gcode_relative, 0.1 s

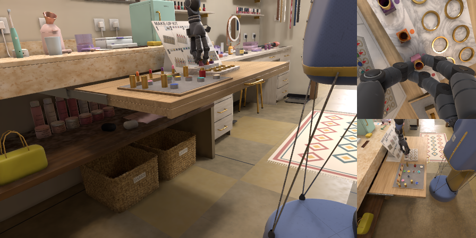R 640 -195 879, -11 4 -99, -78 62 11, 0, tips 0 -14 176, 15 18 178, -15 -9 170. Base. Camera 164 985 987, 44 -84 -31, -89 -44 -7

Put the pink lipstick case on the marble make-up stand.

G91 G1 X-0.2 Y0.3 Z-1.2
